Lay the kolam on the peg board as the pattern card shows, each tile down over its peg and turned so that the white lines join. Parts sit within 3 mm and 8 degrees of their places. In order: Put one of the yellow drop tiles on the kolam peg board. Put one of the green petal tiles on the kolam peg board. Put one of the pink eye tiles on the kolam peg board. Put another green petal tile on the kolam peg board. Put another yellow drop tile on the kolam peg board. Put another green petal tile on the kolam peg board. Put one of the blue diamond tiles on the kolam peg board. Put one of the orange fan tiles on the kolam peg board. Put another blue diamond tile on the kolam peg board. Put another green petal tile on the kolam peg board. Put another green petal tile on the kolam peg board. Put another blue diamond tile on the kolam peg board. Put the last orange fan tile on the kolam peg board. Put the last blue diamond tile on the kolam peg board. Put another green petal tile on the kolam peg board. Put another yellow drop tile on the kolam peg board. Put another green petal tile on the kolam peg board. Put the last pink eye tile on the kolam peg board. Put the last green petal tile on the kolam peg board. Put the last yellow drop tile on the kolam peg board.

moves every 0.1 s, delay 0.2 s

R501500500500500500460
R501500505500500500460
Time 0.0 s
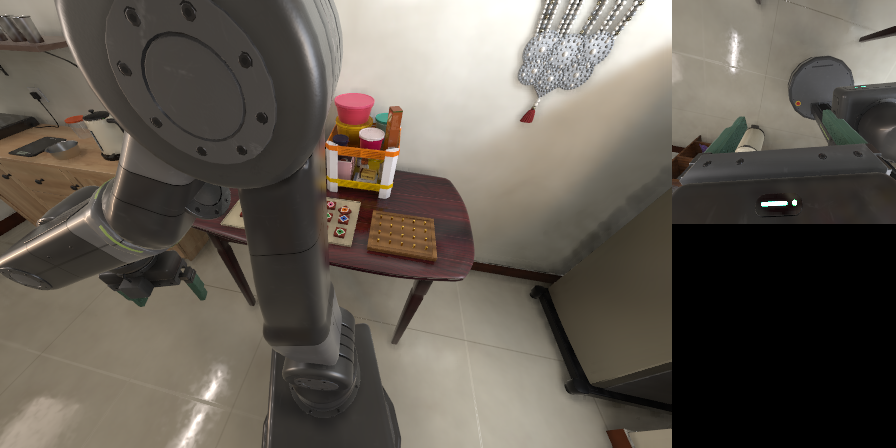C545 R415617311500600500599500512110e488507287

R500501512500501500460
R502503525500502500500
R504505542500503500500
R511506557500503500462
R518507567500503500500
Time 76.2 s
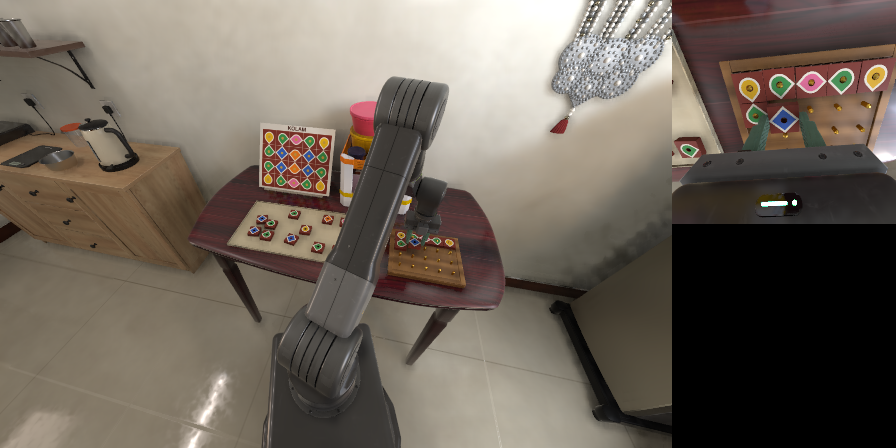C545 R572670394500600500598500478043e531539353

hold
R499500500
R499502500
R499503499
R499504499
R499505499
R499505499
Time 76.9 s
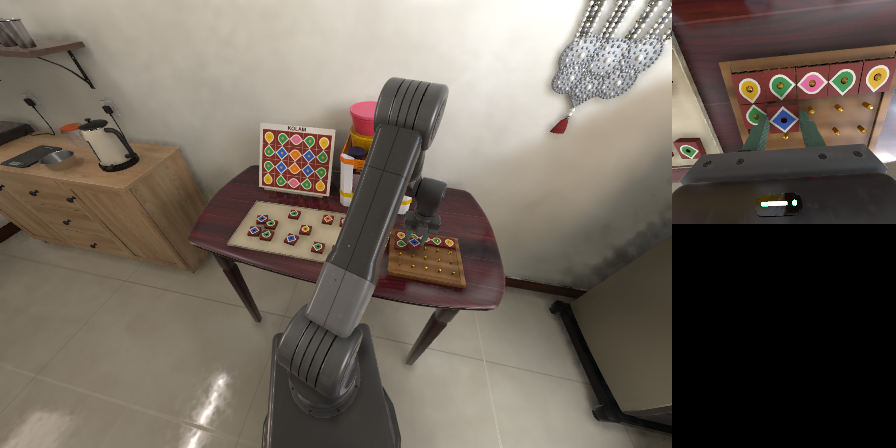C545 R572670394500600500598500478043e531539354

R499505499
R499505499
hold
R499500499
hold
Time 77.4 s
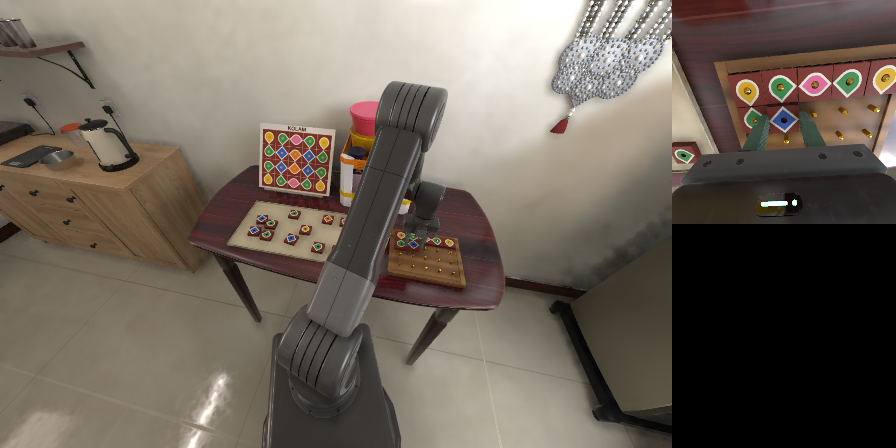C545 R572674394500600500598500478043e532541355

hold
R499499499501500500515
R499499499501500500511
R499499499500500500500
hold
hold
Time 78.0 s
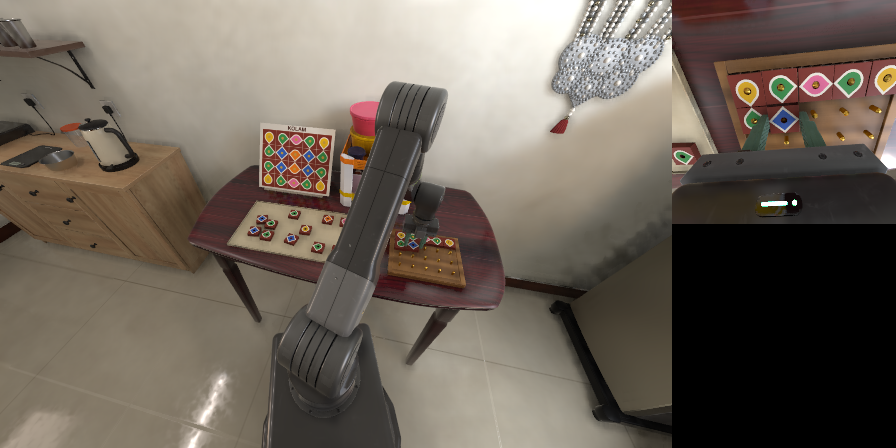C545 R572674394500600501598500478043e532541355

hold
R498491500500499500500
R495483502500497500500
R484481507500491500500
R471484512500484500500
R458489519500478500500
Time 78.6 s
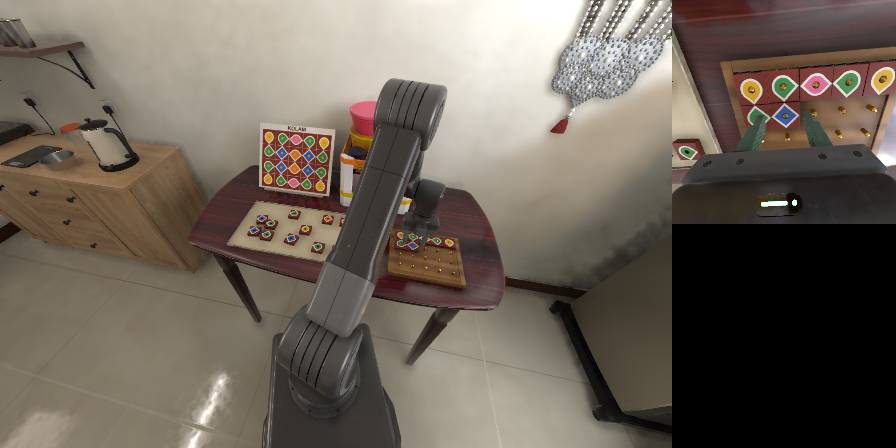C545 R571670394500600500598500480054e530539354

R450493524500473500500
R446496526500470500500
R445498525500470500500
R445499525500470501500
R445500525501470501500
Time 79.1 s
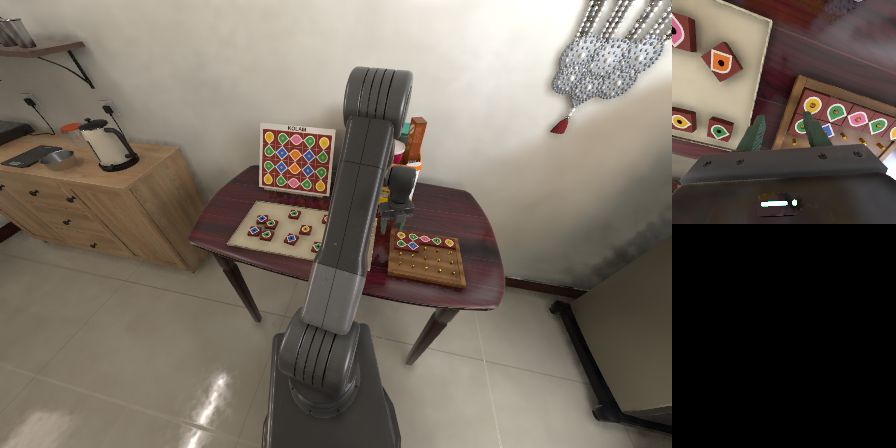C545 R549665405500600500597500524054e515535356

R446502526501470500500
R445505526500470500500
R445509526500470501500
R446512525500470501500
R450513524501472500500
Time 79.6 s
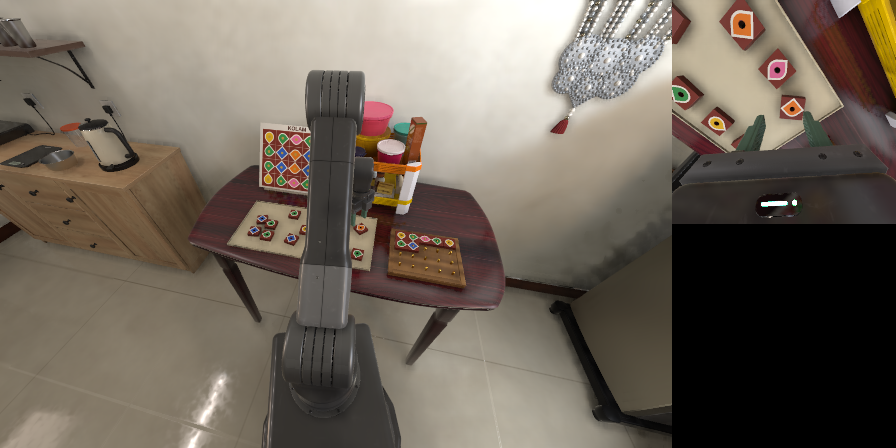C545 R519667420500600500568500573054e498538362

R455513521501475500500
R467511515500482501500
R480507509500489501500
R491503504
R497500500501499500500
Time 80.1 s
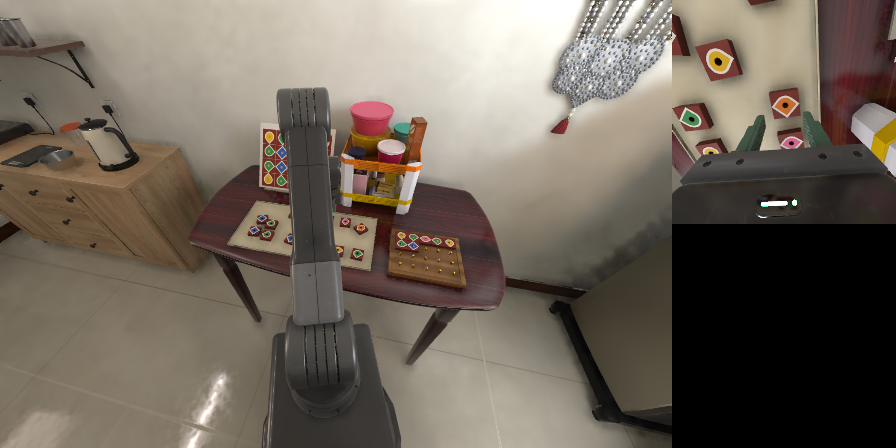C545 R494674432500600499526500597054e484547370

hold
R501499499
hold
hold
hold
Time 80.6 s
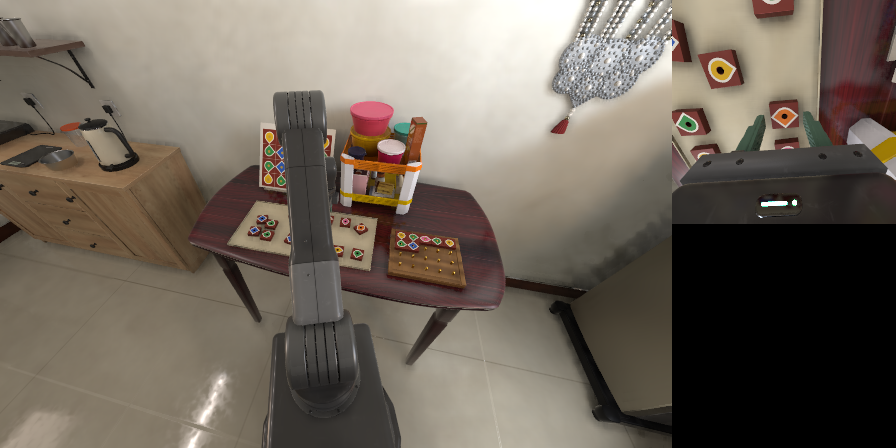C545 R491675433500600500522500598054e483548370

R501500499
hold
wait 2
R501503500
R501507500
R501508499
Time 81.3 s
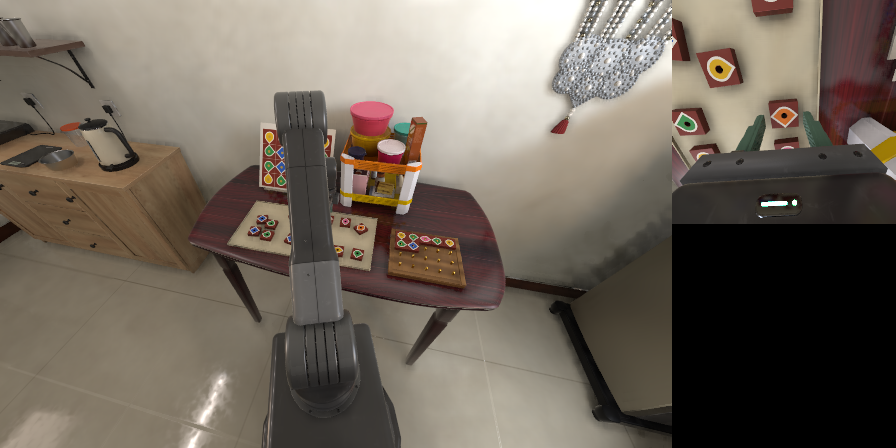C545 R492675433500600500522500598054e483548370

R500506499
hold
hold
R500499499500500500482
hold
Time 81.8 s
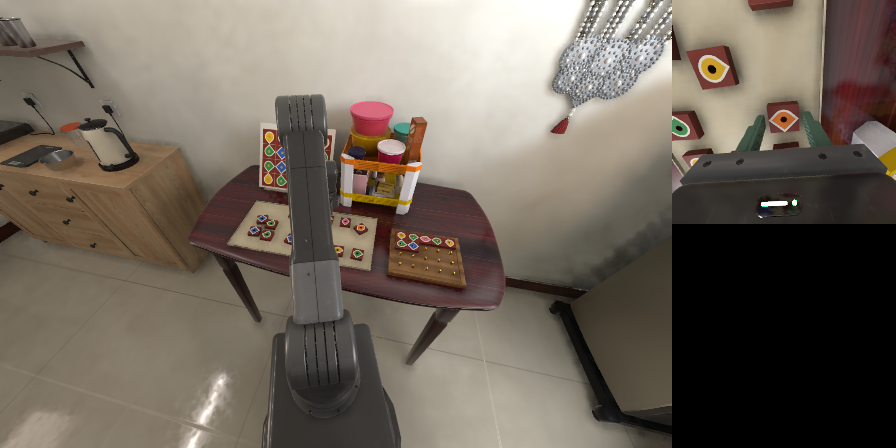C545 R492678433500600500522500598054e483550372

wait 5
R500500499500500500492
hold
hold
R500485499
R501471499
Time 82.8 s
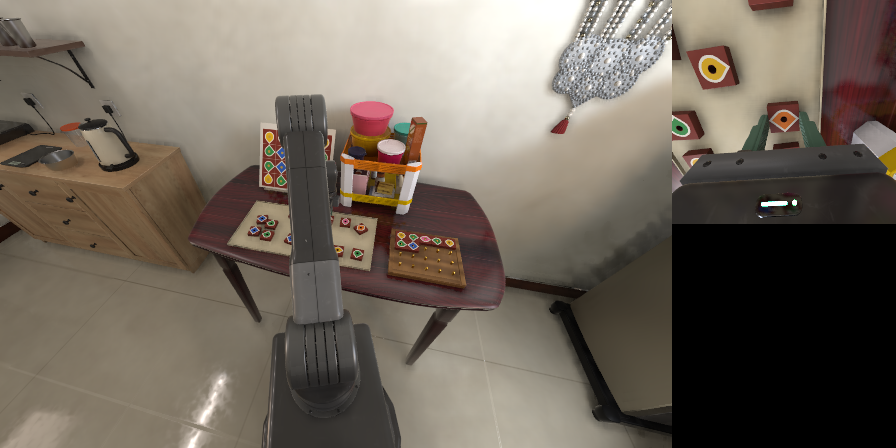C545 R492678433500600500522500598043e483550372

R507468496500503500500
R515474492500508500500
R530482486500515500500
R543488479500521500500
R552494475500525500500
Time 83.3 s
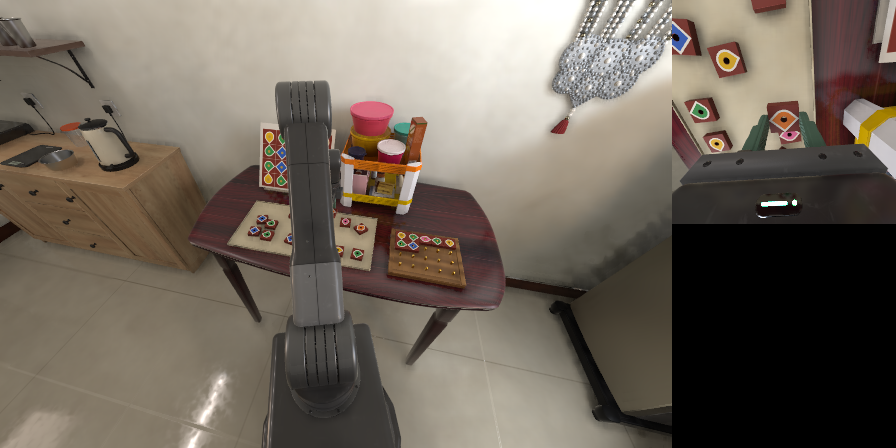C545 R497665431500600500530500595043e486543366

R556497473500527500500
R558499473500528500500
R558499473500528500500
R557499473500528499500
R557500472499528499500
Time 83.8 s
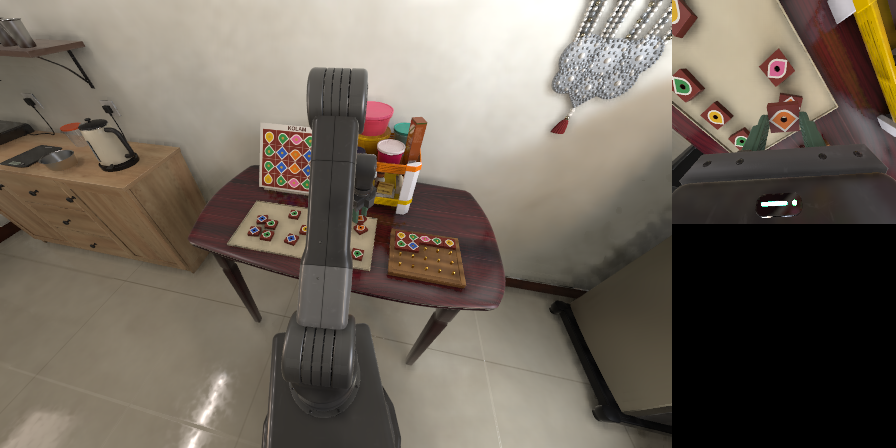C545 R526663418499600501572500569043e501536360

R557501472499528500500
R557503473500528500500
R556506473500528499500
R556508473500528499500
R553508474500526499500
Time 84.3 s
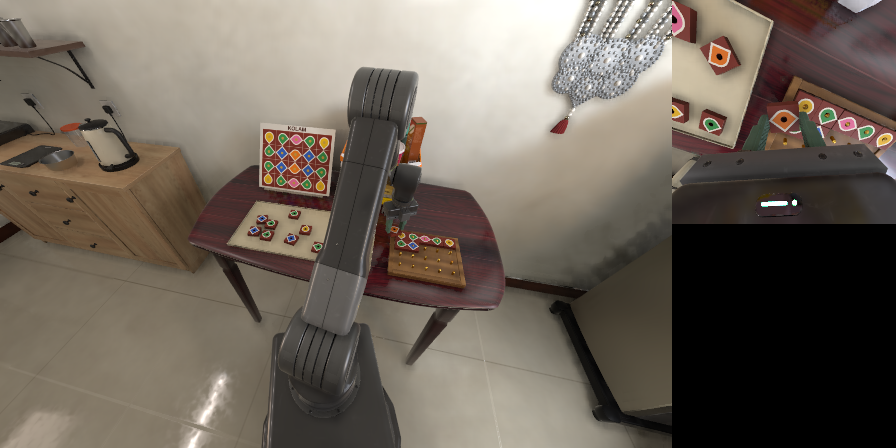C545 R558665403499600501597501522043e519535355

R547507477500523499500
R533506483500517500500
R520504490500510500500
R509502495500504499500
R502500498500501499500
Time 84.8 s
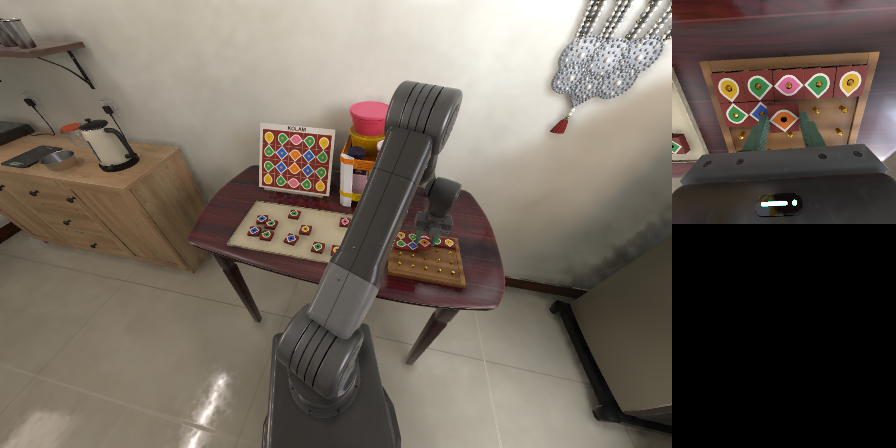C545 R582669392499600501598501481043e535540352

hold
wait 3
R498499499
hold
hold
hold
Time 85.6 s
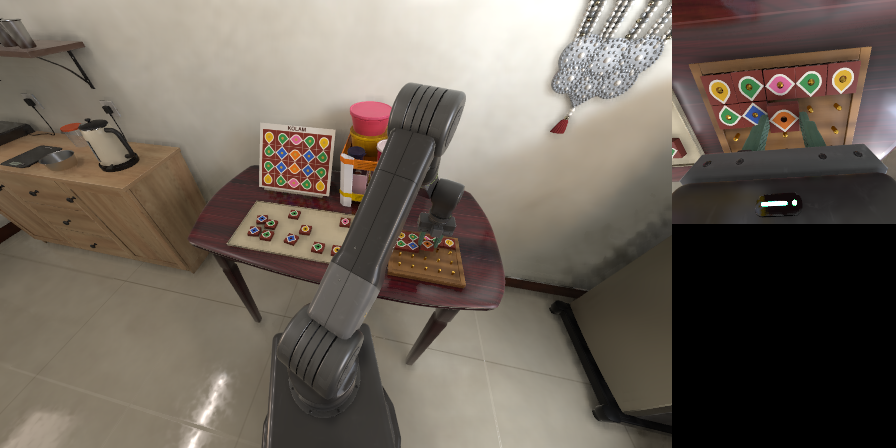C545 R583669391500600500598500479043e537540351

R499500499
R499501499
R499503499
R499504499
R499505499
R499505499
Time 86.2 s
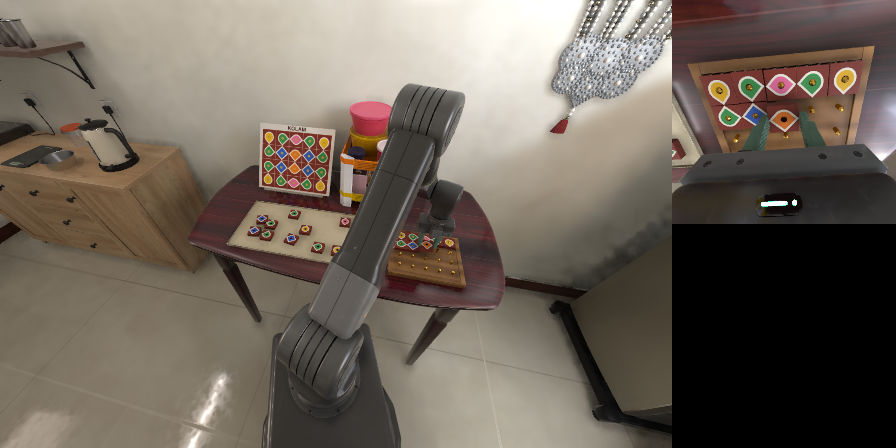C545 R583671391500600500598500479043e537541352

R499505499
R499505500
R499503500
R499501499
hold
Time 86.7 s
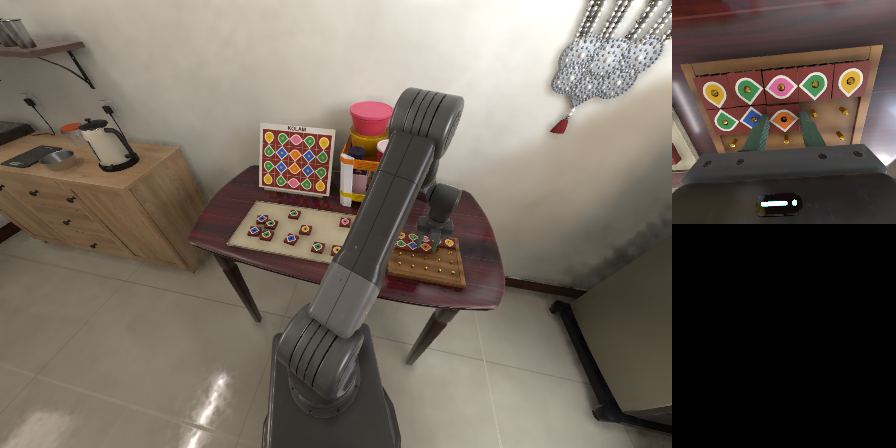C545 R583674391500600500598500479043e538543353

hold
hold
R499499499500500500515
R499498499500500500511
hold
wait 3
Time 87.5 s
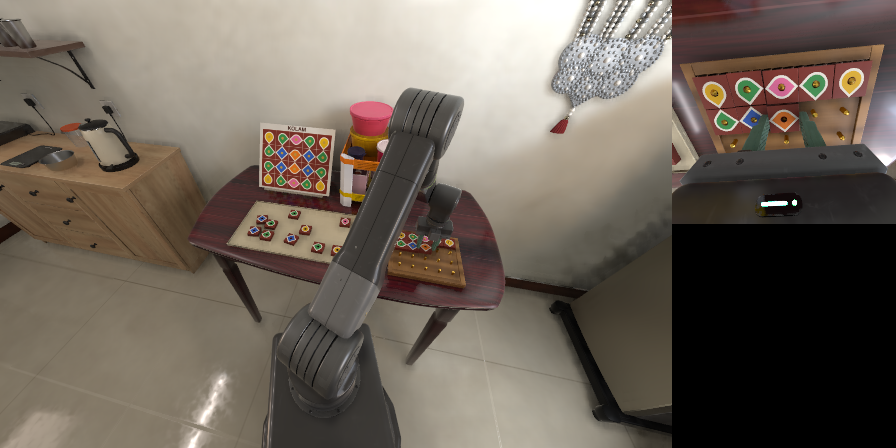C545 R583674391500600500598500479046e538543353

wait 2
R498491500
R494483500
R480482501500501500500
R465485503500502500500
R450489505500502500500
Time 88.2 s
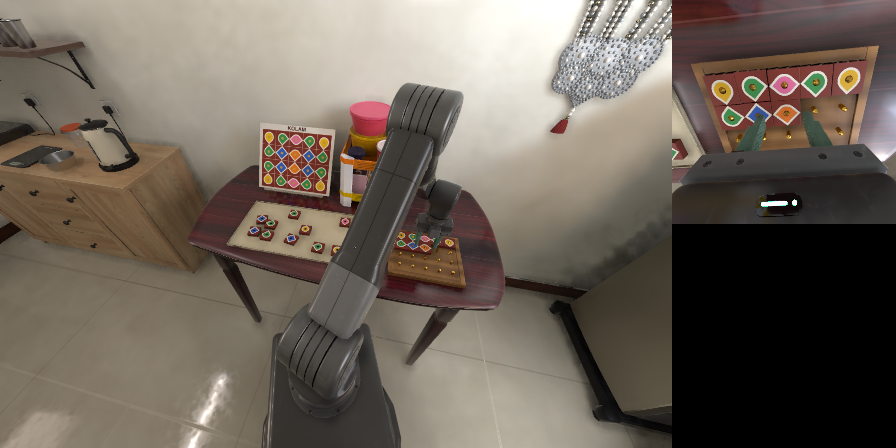C545 R581669391500600500598500479054e536541352

R440492506500502500500
R435496507500503500500
R434498507500503500500
R433499507500503501500
R433499507500503501500
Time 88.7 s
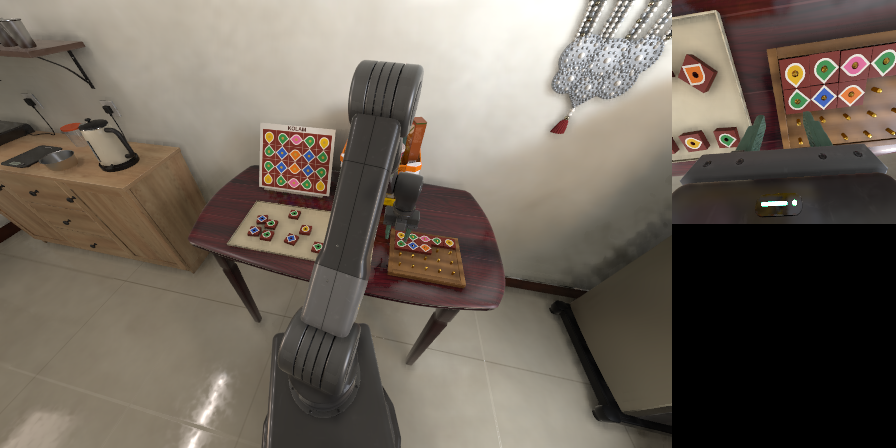C545 R551666395501600500597499474054e519532351

R434500506500503501500
R434499507500503500500
R434499507501503500500
R433500507501502501500
R434502507500502501500
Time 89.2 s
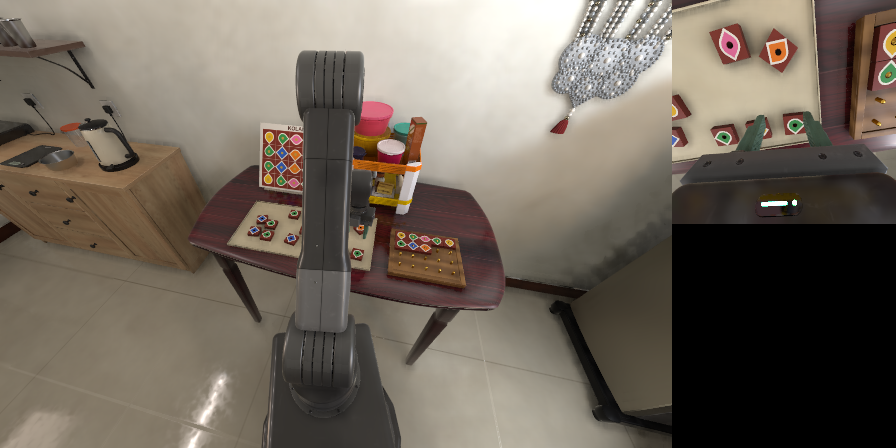C545 R515665399501600500595499468054e498529352

R434505508500503501500
R434510508500503501500
R434513507500503501500
R438514507500503501500
R445513506
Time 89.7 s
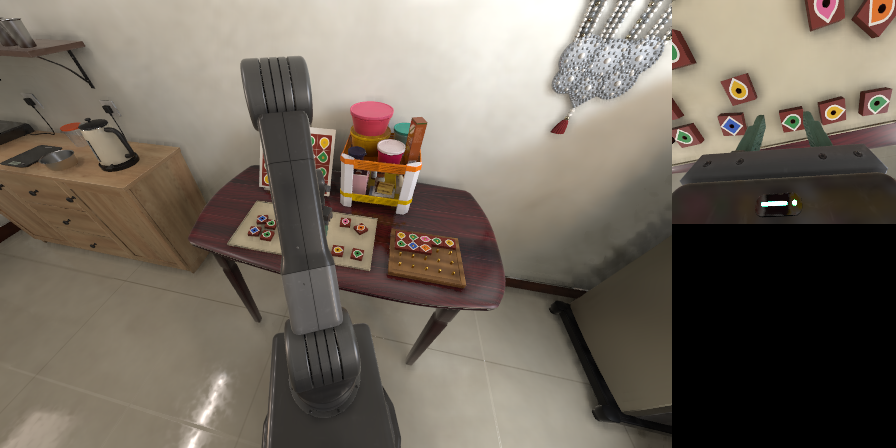C545 R479669403501600500593499464054e477531353

R460511504500501501500
R476508503
R490503502
R497500500
R501499499501501500500
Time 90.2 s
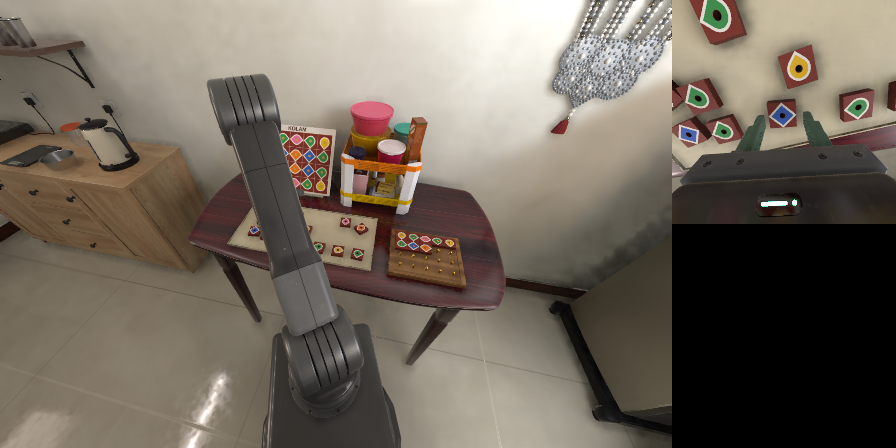C545 R456675406500600500592500461054e462538355

hold
R501500499500500500500
hold
R500504500
R500507500
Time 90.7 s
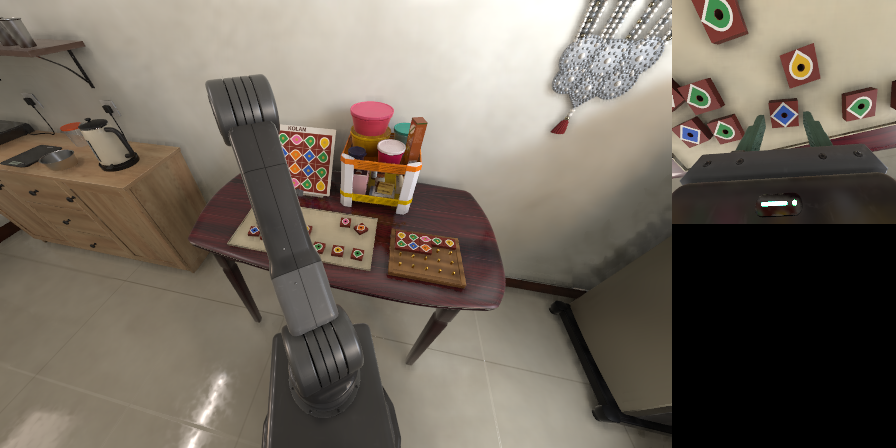C545 R456675406500600500592500461054e461538355

R500508499
R501506499
hold
hold
R500499499500500500482
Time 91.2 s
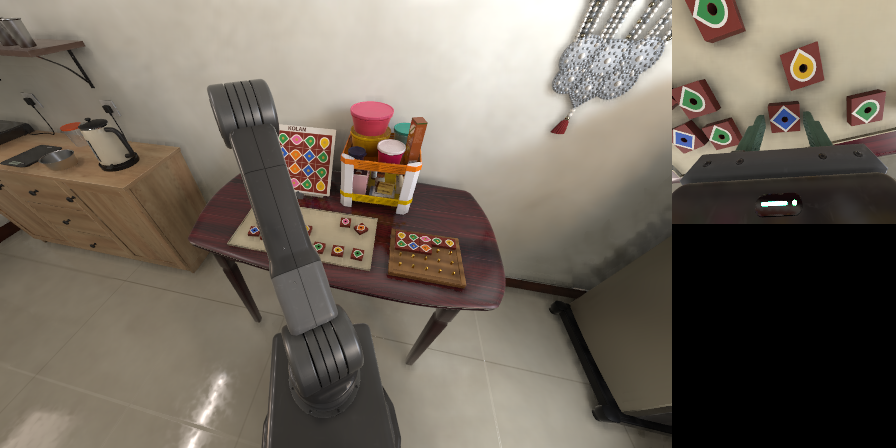C545 R456678406500600500592500461054e461540357

hold
hold
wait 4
R501500500500500500490
hold
hold
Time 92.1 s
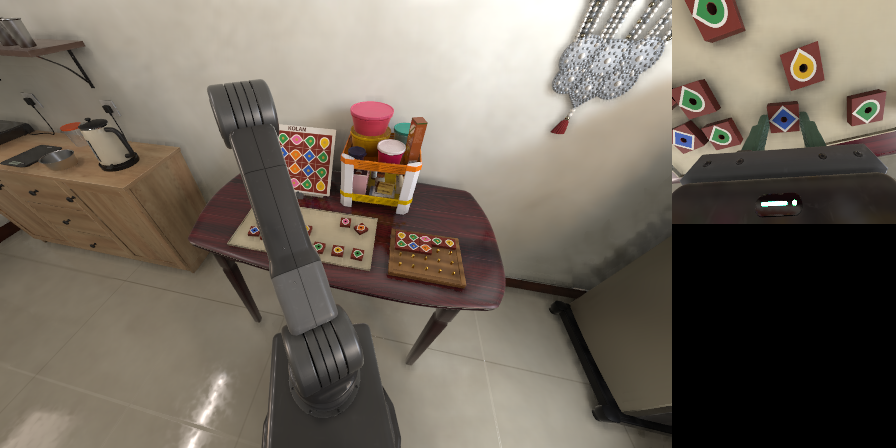C545 R456678406500600500592500461043e460541357

hold
R501485499
R502471499
R509468498
R518474497
R535482495500499500500
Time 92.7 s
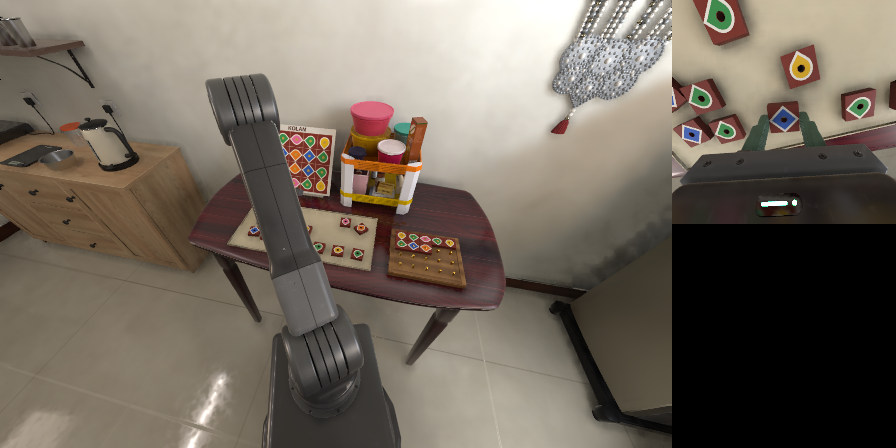C545 R456672406500600500592500461043e462537354

R552488493500497500500
R563494492500497500500
R567498491500498500500
R568500490500498500500
R568499490500497499500
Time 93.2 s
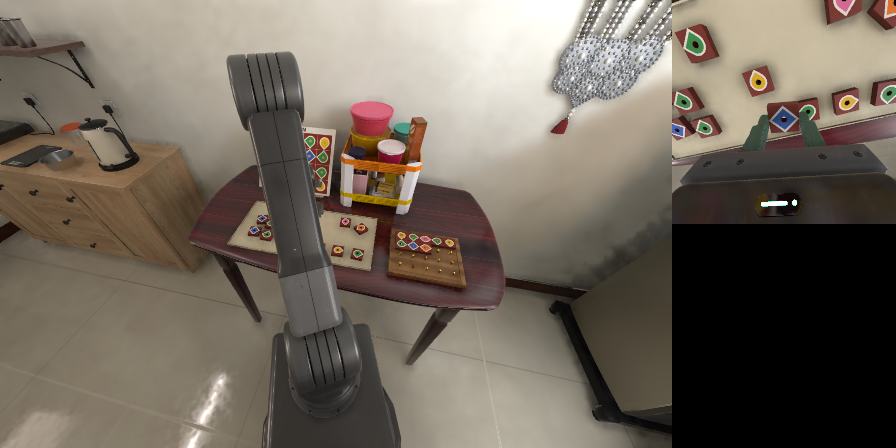C545 R478663403500600500593500464043e476529350

R568499491500497499500
R568499491500497499500
R569500491500497499500
R569500491500497499500
R568500491500498499500
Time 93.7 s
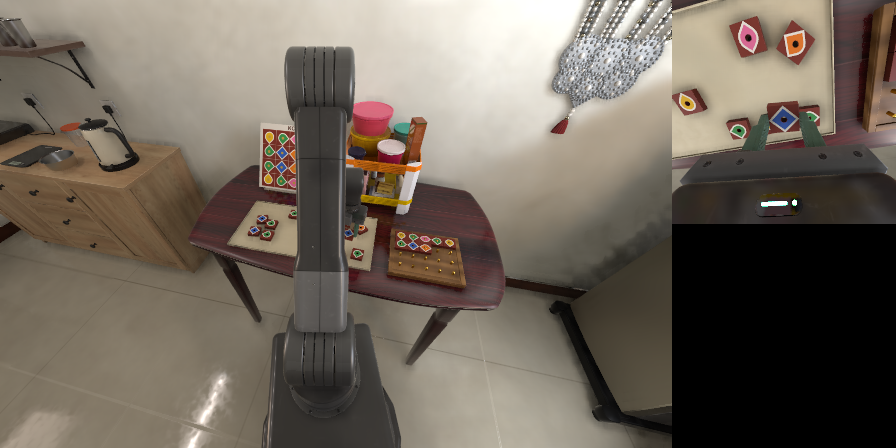C545 R515663398499600500595501468043e497528350

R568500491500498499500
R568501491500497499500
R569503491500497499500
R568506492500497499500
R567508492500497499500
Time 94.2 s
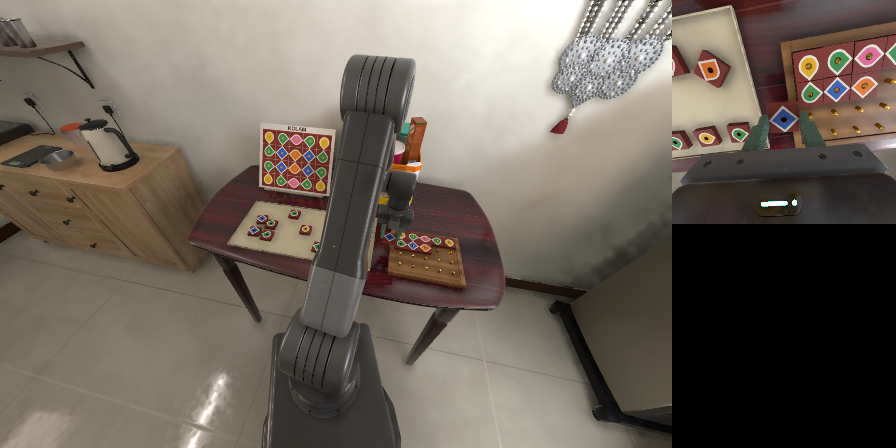C545 R552664394499600500596501473043e518531350

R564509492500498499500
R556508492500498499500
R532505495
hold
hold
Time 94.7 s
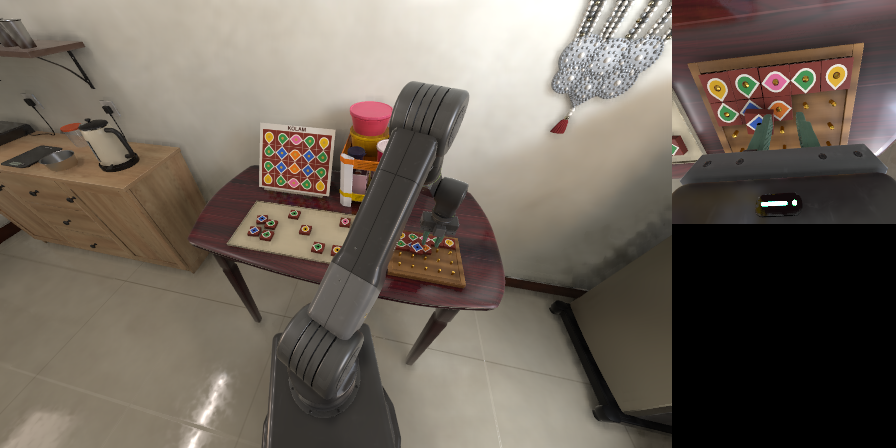C545 R587668389499600500597500478033e539541350

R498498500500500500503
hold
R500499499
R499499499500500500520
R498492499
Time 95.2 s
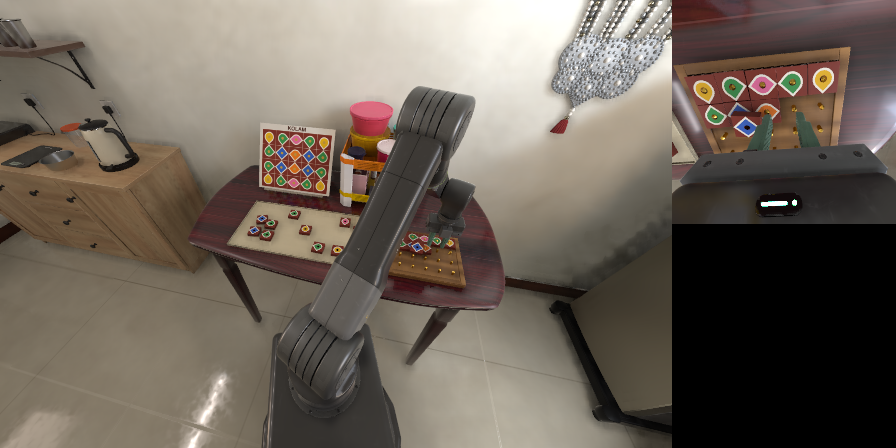C545 R590668389500600500598500478033e540542350

R497484499501501500500
R490483498503503500500
R481488498505505499500
R473496498507506499500
R469504497508507499500
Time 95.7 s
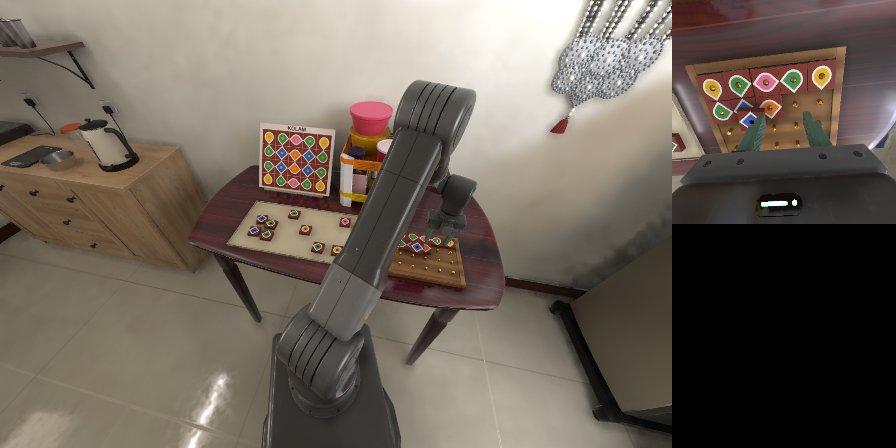C545 R588664389500600502597501476053e538538348

R473507497507506499500
R481506497505505499500
R490503498
R497500499501501500500
R499499499
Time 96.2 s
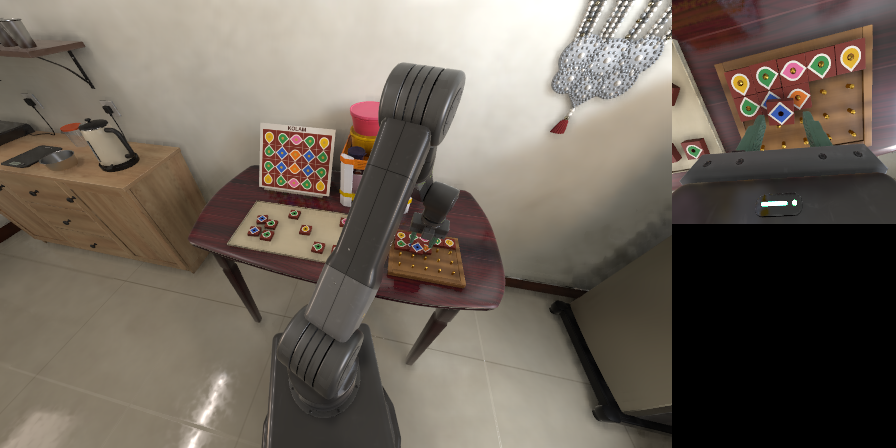C545 R575665388503599514594502466053e531532345

hold
hold
R499503500
R499508501
R499510501
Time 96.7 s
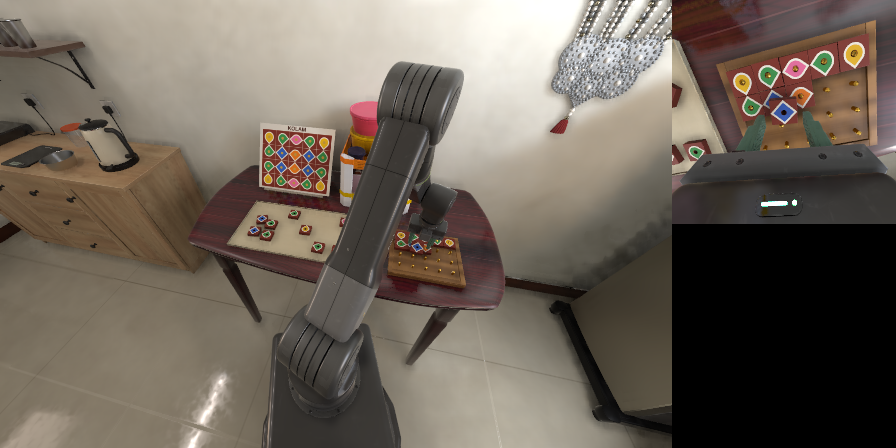C545 R574665388503599514594502465053e531532345

R499509501
R500508500
R500506500
R500503500500500499500
R499501500
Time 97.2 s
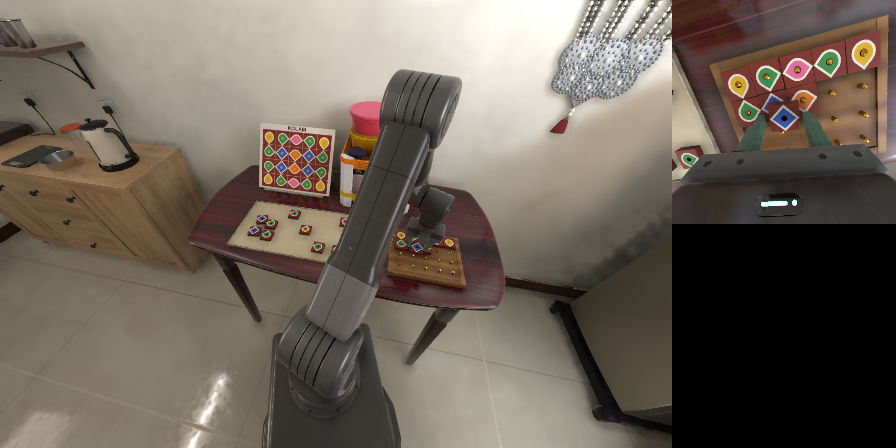C545 R574671389503599514594503465053e532535348

hold
R499499499500500500480
hold
hold
hold
hold
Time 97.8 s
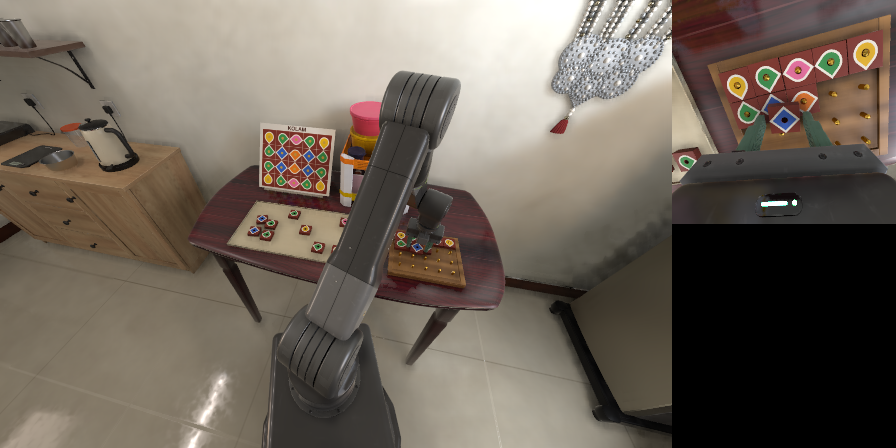C545 R574671389503599514594502465053e532536349

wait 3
R500490499
R500482499
R504481499500499500500
R510485499498497501500
R521494499495495501500
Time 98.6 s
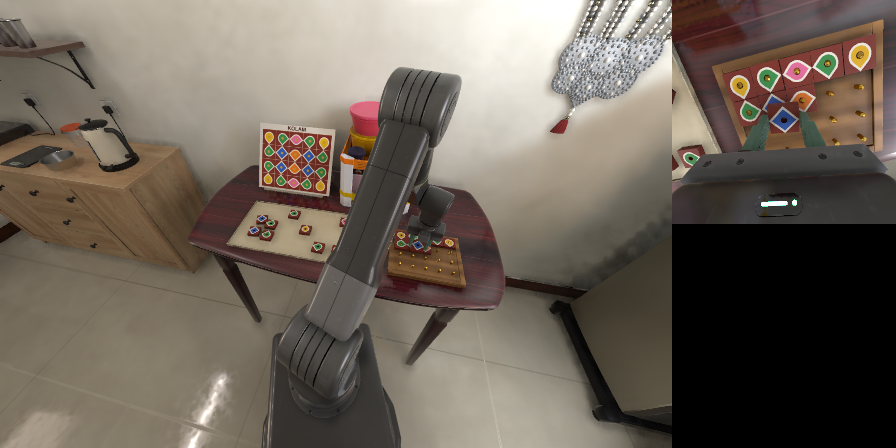C545 R574668389503599514594502465043e531533347

R529502499494494501500
R533508499493494501500
R532510498493494500500
R524510498495495500500
R514507499497497500500
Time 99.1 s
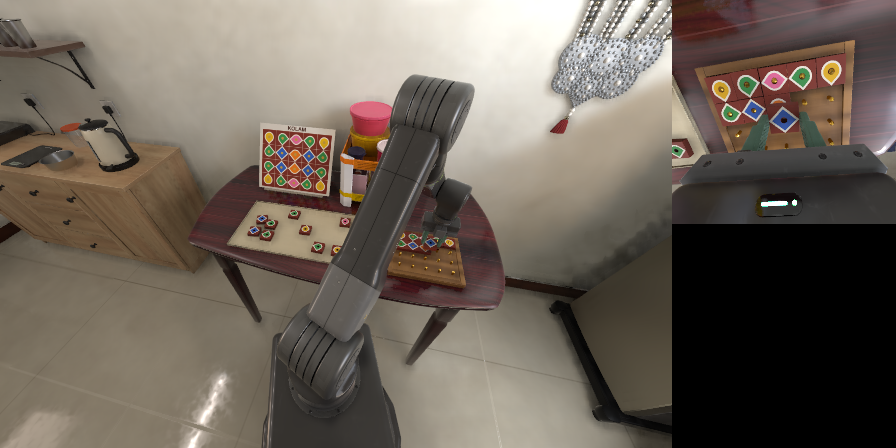C545 R586666389500600506596501473043e538538348

R506503499
hold
hold
hold
R499500499
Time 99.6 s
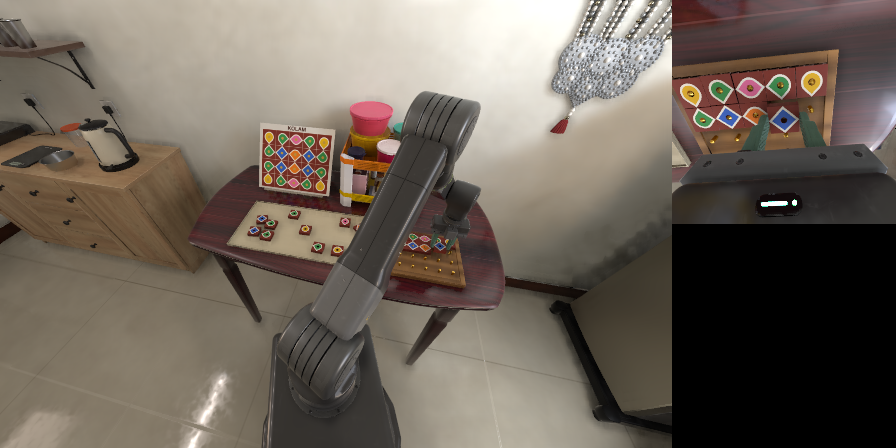C545 R594670389500600500598500478043e543543350

R499502499
R499504499500499500500
R499505499
R499505500
R499505500
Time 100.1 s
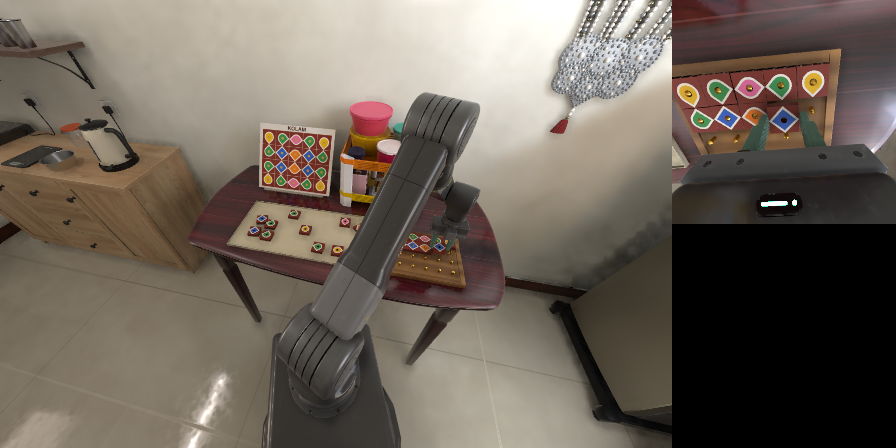C545 R594671389500600500598500479043e543544351

R499506499
R499504499
hold
hold
R500499499500500500514
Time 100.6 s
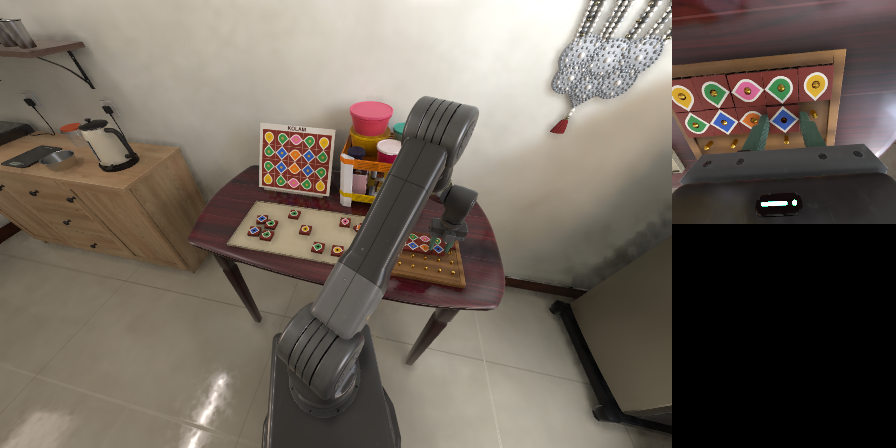C545 R594674389500600500598500479043e544546352

R500499499500500500511
hold
hold
hold
hold
hold
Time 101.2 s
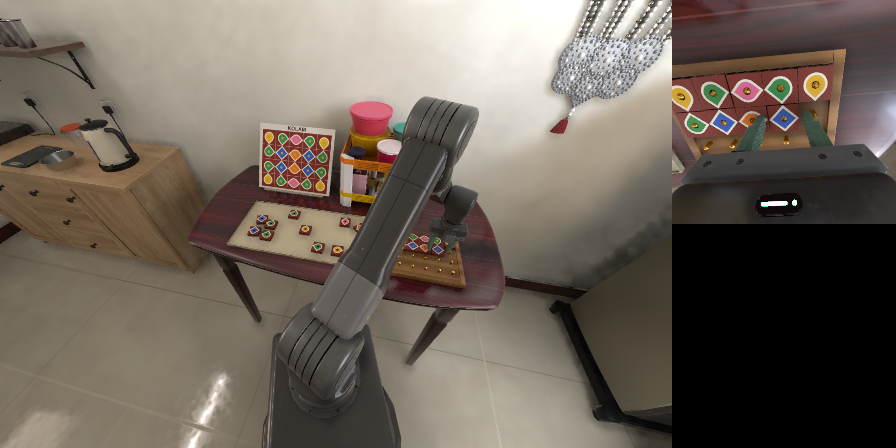C545 R594674389500600500598500479054e544546352

hold
R497491500
R494483501
R482481506
R469484511
R454489516
R446493519
